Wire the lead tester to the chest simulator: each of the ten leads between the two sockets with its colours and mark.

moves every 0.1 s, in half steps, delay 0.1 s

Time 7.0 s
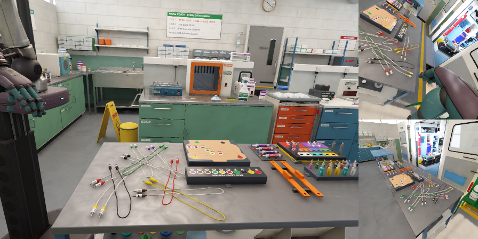C517 R380545418500600500598500480096t515488623i521606624m504606625r487607622l472604602e324438483

hold
B500502498
B499509492
R500498502 B499518483
B498527474
B498535466
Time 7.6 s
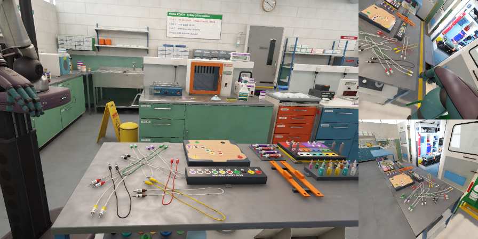C517 R377545420500600500597500477096t515488623i521606624m504606625r487607622l472604602e323438486

B498543459
B499550453
B498556447
B498561442
B499564438
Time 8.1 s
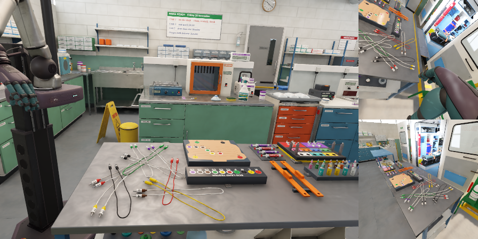C517 R366545436500600500592500460096t515488623i521606624m504606625r487607622l472604602e324438508

R500500502 B499567435
B499569434
B499570433
B499569434
B498567435
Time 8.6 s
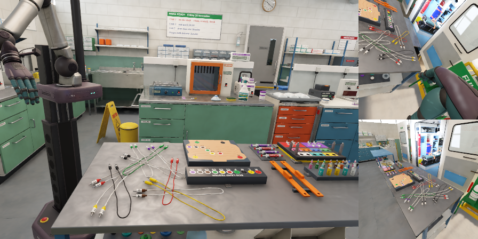C517 R355545463500600500577500437096t515488623i521606624m504606625r487607622l472604602e335438547

B498564438
B498560442
B498555447
B499549453
B499542460
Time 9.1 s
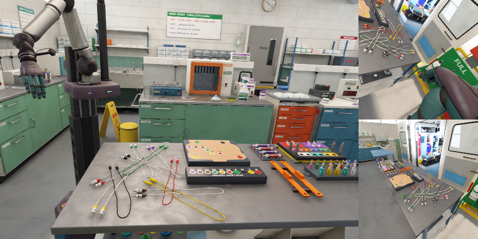C517 R351545485500600500564500423096t515488623i521606624m504606625r487607622l472604602e346438568

B499534467
B498526474
B499518483
B499510492
hold
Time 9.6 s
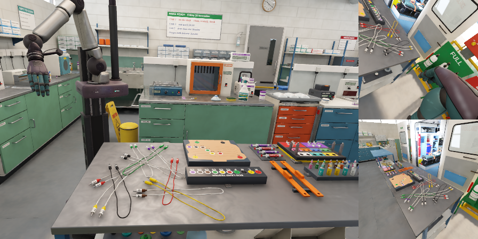C517 R351545496500600500555500417096t515488623i521606624m504606625r487607622l472604602e356439581

hold
hold
hold
hold
hold
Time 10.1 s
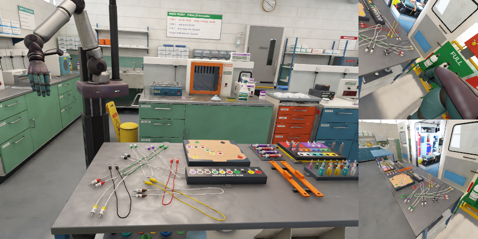C517 R351545496500600500555500417096t515488623i521606624m504606625r487607622l472604602e357438581

hold
hold
B502505497
B506512492
B511521486
B514529481
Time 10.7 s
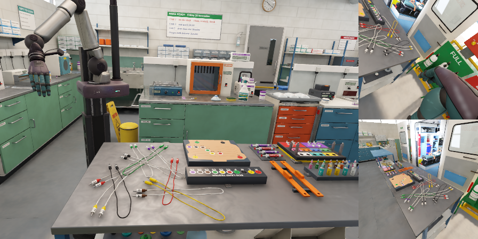C517 R352545496500600500555500416096t515488623i521606624m504606625r487607622l472604602e359438582

B518536476
B521542472
B524547469
B526552466
B529555463
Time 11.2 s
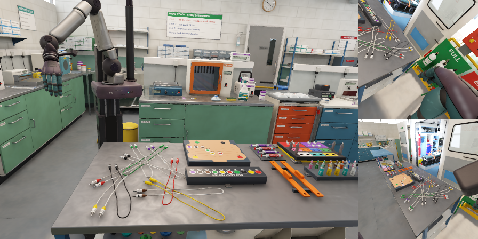C517 R367545501500600500545500411096t515488623i521606624m504606625r487607622l472604602e385438586

B531558460
B533561460
B533562459
B533561459
B532560459
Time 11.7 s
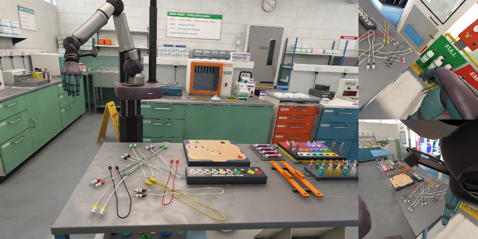C517 R385545505500600500533500405096t515488623i521606624m504606625r487607622l472604602e411438586

B531558461
B529555463
B527551466
B525546469
B521540473
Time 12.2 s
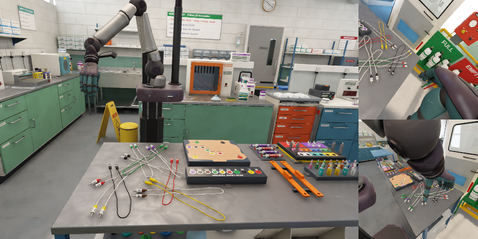C517 R405545504500600500519500402096t515488623i521606624m504606625r487607622l472604602e441439582

B516534477
B512527481
B509519486
B505511492
hold
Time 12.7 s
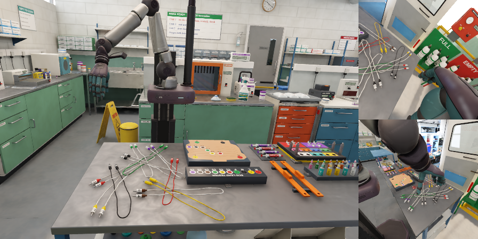C517 R414545505500600500511500401096t515488623i521606624m504606625r487607622l472604602e459438578

hold
B500500500
Rm500497500
Ri498500500m500480498r500487501l500497502
Ri496500500m500453483r500460494l502476507
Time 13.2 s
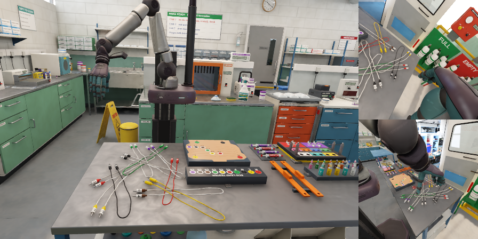C517 R414545504500600500510500401096t515488623i521606624m504606625r487607622l472604602e460438578

Ri495500500m502444459r502439468l506444494
Rm502460454r503449451l507439465
Ri498500500m502484467r502475452l504461454
Rr501495473l502490464
Rm500499496l500500488
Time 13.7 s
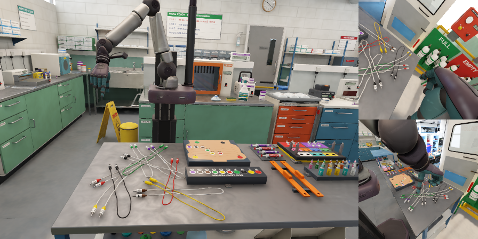C517 R415545504500600500510500401071t515488623i516604624m506544577r490540571l478537569e460438578

Rl501500497
R502504504m500500499l501500498
R502514504e498516500
R502530502e498532500
R502544502e498546498
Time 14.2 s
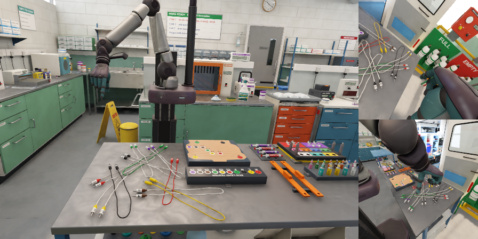C517 R415546504500600500510500401072t515488623i516605624m506543574r490540566l479538561e460439578

R502554502l500501499e492552498
R502560502e490554498
R502556504e494554498
R502552502e498552498
R504550502e498552498
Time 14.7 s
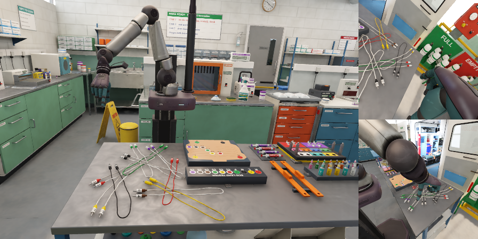C517 R415558504500600500510500401072t515488623i516605624m506544574r490540566l479539560e459450578

R504550502e498552500
R502552504e496552500
R502548504e498552500
R502548502e498552498
R502548502e500550498
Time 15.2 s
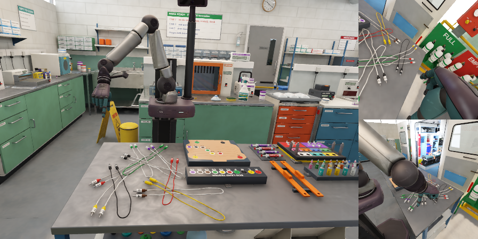C517 R415570504500600500510500401072t515488623i516605624m506544574r490540566l479539560e459462578

R502546502e500550498
R502540502e504548500
R502528502e506540502
hold
hold
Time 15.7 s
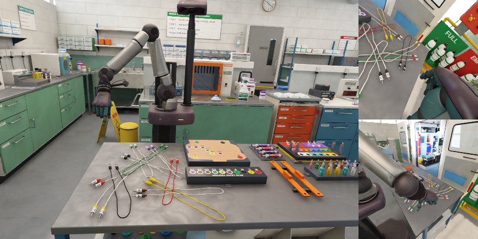C517 R415580504500600500510500401072t515488623i516605624m506544574r490540566l479539560e460473578

hold
hold
hold
B500498499
B500487497
B499472493
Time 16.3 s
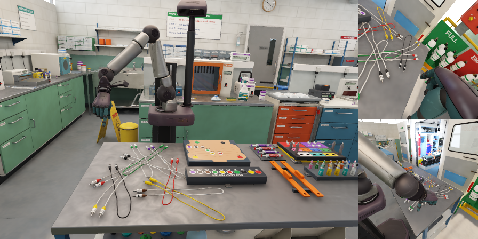C517 R415580504500600500510500400072t515488623i516605624m506544574r490540566l479539560e460473578

B499461491
B499460490
B499469492
B499486496
R504498504
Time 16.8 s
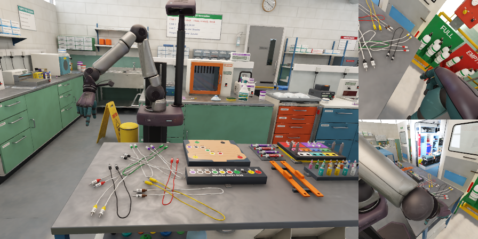C517 R394580505500600500507500400072t515488623i516605624m506544574r490540566l479539560e442473577

hold
hold
hold
hold
hold
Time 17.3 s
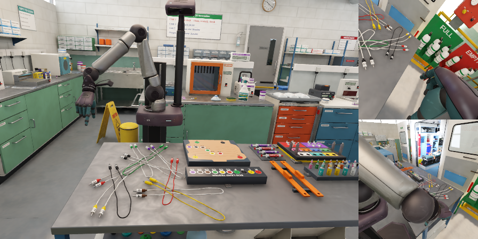C517 R394580505500600500507500400072t515488623i516605624m506544574r490540566l479539560e441473577

R518502486500494496500t500505501i500495501
R542506467500488492500t500512501i500489501
R569510445502476484500t500513501i500487501
R587512429504464476500t500512498i499487494
R599514419506450468500t500511493i500487487
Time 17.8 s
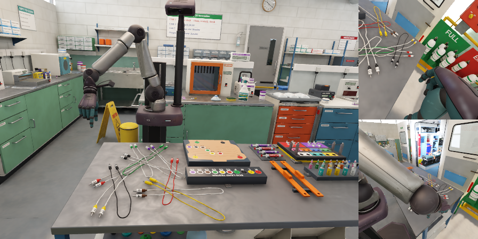C517 R403581499506600501517500401053t515500624i516593625m506544574r490540566l479539560e440474576

R603516413510442466500t500513485i500487483
R601516415512436466500t500510485i501490488
R597516419516434468500t501511489i501490495
R595514421516432472500t501511495i501490499
R595514423516430478500i500495500
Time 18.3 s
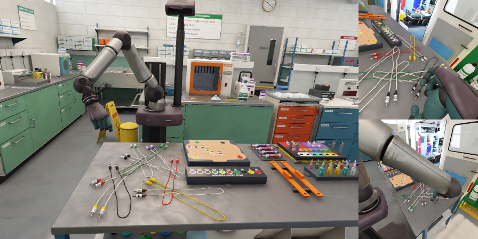C517 R427584481527594519560500420025t516518608i516573608m506544574r490540566l479539560e423484560

R597514423514428486500t501508499i501495500
R599514423510426490500t500499499i501497499
R603512423504426496500t501505497i502490495m500500497r500500498l500500498
R603512423496426498500t500501500i500498500m501500500r500501500l500499500
R607512423490426500500m500500501r500500501l500500501
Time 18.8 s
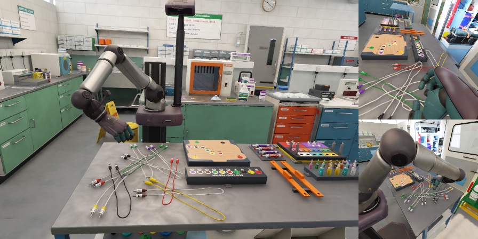C517 R452587462515590541596498471010t517528605i518562605m506543573r490540565l479539559e421506526

R609512423484426500500t500501500i500499501m500500501r500500501l500500501
R611512423478430500500t501510497i502490496m500500498r500500498l500501498
R609512423476436498500t501501500i500501500m500500501r500500499l501500500
R601512429478446496500m500500501r500500501
R593514435482454496500t500495502r500500501l500500501
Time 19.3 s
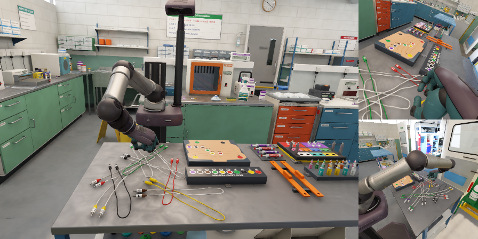C517 R473590446497595531598497519005t518532605i519561606m506543574r490540565l479539559e436520508

R577514445486466496500i499503501
R565516455488476496500
R546516467492484496500
R534518478494490498500
R522522486496494498500
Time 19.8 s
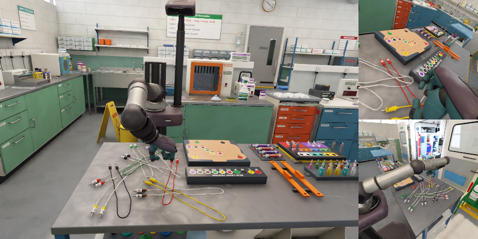C517 R489594435494597521591496541011t518528606i517566608m506543574r490540566l478539560e456537497

R514526494
R506520500
hold
hold
hold
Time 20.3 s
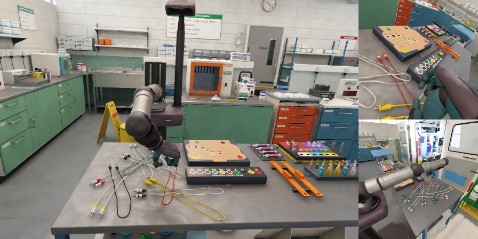C517 R492598432494598520590496543011t518528606i517566608m506543574r490540566l478539560e463546495

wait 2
R488514514
R476530522
R464546532
R462550532
R462554534500498500500
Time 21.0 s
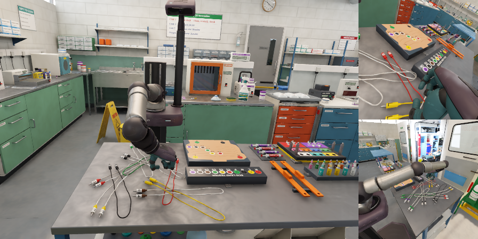C517 R488604436494598520590497543011t518528606i517566608m506543574r490540566l478539560e456541496

R464556532
R466556530
R468556528
R474550522
R482542516
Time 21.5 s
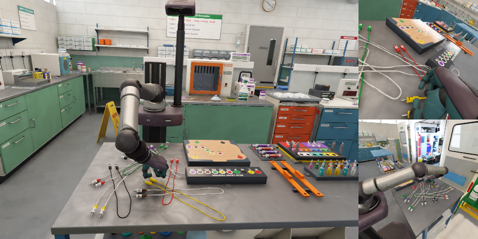C517 R481617442494598520590497544011t518528606i517566608m506543574r490540566l478539560e447538498

R492528508
R500516502
R510510496
R516508492t499500500
R512508494t498500500
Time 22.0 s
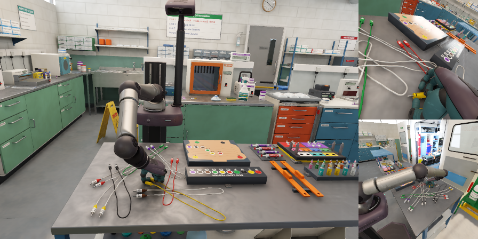C517 R480622442494598520590497544011t519528606i517566608m506543574r490540566l478539560e446540498

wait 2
Rt497500501
hold
Rt498505501i501495500
Rt499505500
hold
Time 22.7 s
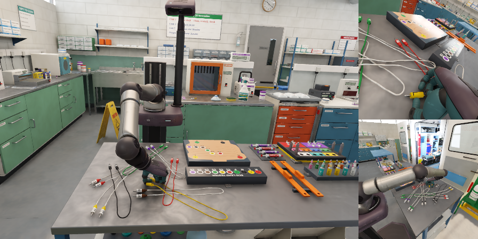C517 R481622441493598520590497543008t518530606i518564608m506543574r490540566l478539560e447542497

Ri500495500
Ri500495500
Rt499502500i500495500
Rt499500500i500499499
Rt500504498i501496497m500500497r500500498l501500498
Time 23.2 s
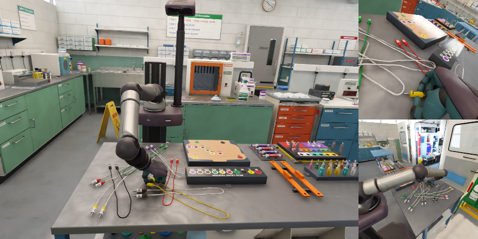C517 R481622441494598520590497544003t518533606i518558608m506543574r490540566l478539560e447542497

Rt501507496i502493495r500500497
Rm500500497l501500497
Rt500508497i501492497m500500497r500500497
Rm500500497r500500497l501500498
R500500502m500500497l501500498
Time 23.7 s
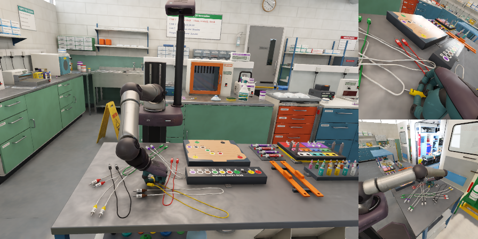C517 R481623441494598520590497544000t519535605i519556607m506543570r490540562l479539556e447542497

Rt500508497m500500497r500500497l500500498
Rm500500497l500500498
hold
R500500504t500510495i502491495m500500497r500501498l500501498
R500494504t500514493i502487493m500501498
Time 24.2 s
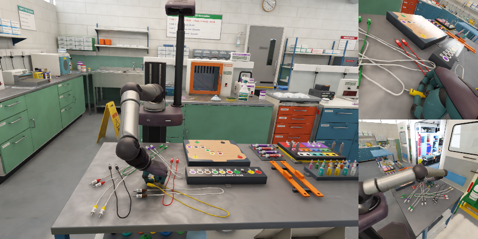C517 R481622441494598520590497544000t519535605i519556607m507543566r490540559l479539554e447542497

R500484502i503487493m500501498r500501498
R500462504l500501499
R500444504498502498500t501509496i500492496m500501498r499501498l500501499
R502432510494512496500t500506497i501494497m500501499l500501499
R506432514488522494500r499501499
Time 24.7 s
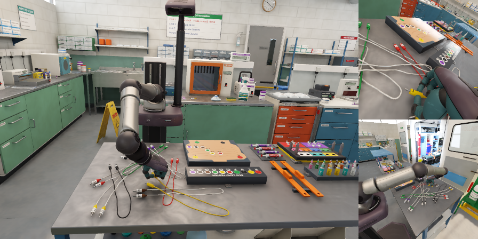C517 R482616442494598520590497543000t518535606i519556608m507545563r490542556l478541551e447539498

R510436518484530492500r500502499
R512442522480534492500
R516450524478538494500
R518454528478540494500t501508496i502492496
R522460530476542494500t501510495i502490495
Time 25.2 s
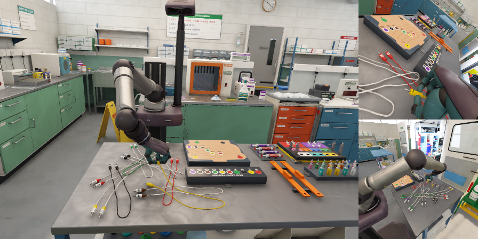C517 R485603445502600506598496520001t518535606i519556608m507545562r490543555l478542551e436518509

R524466532474544496500t501508496i502492496
R528470534474544498500i501493496
R530476536472546500500t500507496
R530480536472546502500
R530484536472546506500
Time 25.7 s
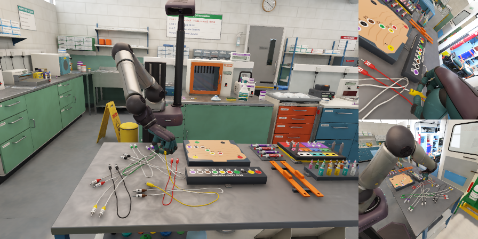C517 R491596451503599485599495487001t518535606i519556608m507545563r490543555l478542551e432499525

R532488536474546508500
R534490536474548508500
R536492536472548510500
R536494536472548512500t501508496
R532494534476544514500t501509495i501491495
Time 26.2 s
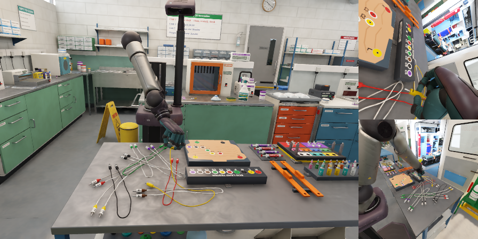C517 R499594458488594467588495453001t518535606i519556608m507545563r490543555l478542551e440486538

R530494530480540514500t501511495i501490494
R528494526482536514500t501512494i502489493
R528494524482536514500t501514493i503487492
R528496526484536516500t501515492i503486491e586498509
R530498530484538518500
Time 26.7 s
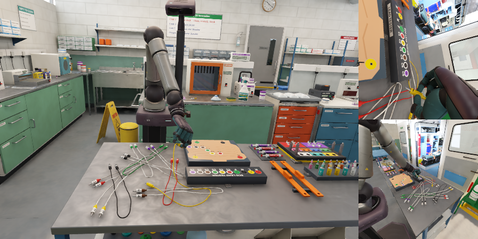C517 R506592465465585460568494427000t519536606i519556608m507545563r490543555l478542551e470478546

R536500534484542520500
R540502535486544522500t501513493i503487492
R546502539486546524500t501514492i503486491
R547506543488546524500
R547518541490542522500
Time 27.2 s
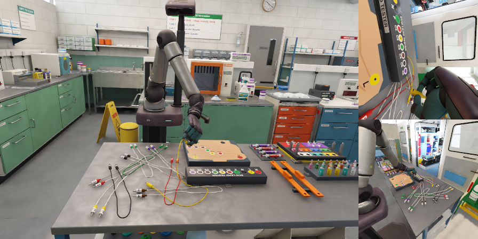C517 R513592472442574466544493411000t519536606i519556608m507545563r490543555l478542551e483481543

R538532536494536520500
R526542526496524514500t501512493i503487492
R512542514498514508500t500508496i502492495
R502530506t500506497i502493496
hold
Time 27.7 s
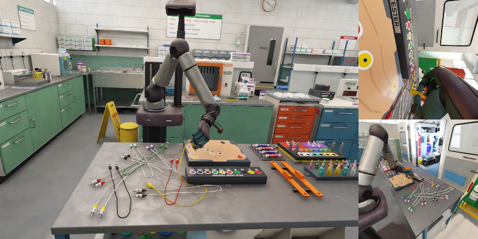C517 R519599478428565477525494403000t519536606i519556608m507545563r490543555l478542551e500491536

Ri501493496
hold
hold
hold
hold
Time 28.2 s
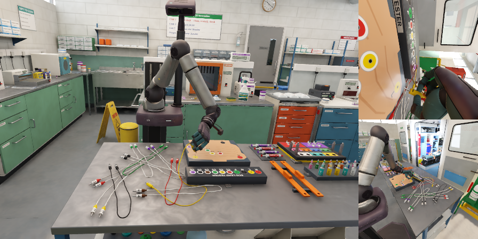C517 R519601478428565477525494403000t519535606i519556608m507545563r490543555l478542551e501493534

R498498502
hold
hold
hold
R500502502496500512500
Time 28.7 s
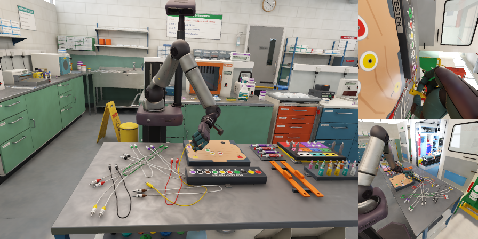C517 R519601478428565477525494403000t519535606i519556608m507545563r490543555l478542551e501493534

R500508502492502524500
R502512502490502532500
R502512500490502530500
R502510500492502520500
R500510502
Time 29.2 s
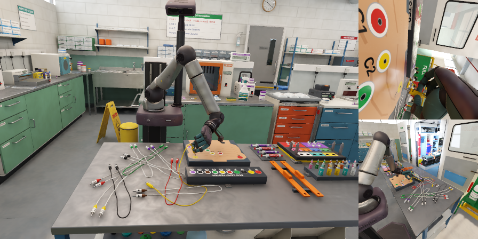C517 R519602478417550474525492404000t519535606i519556608m507545563r490543555l478542551e508499533

R496510502498500502500
R496510502
R498508502
R498506502
hold
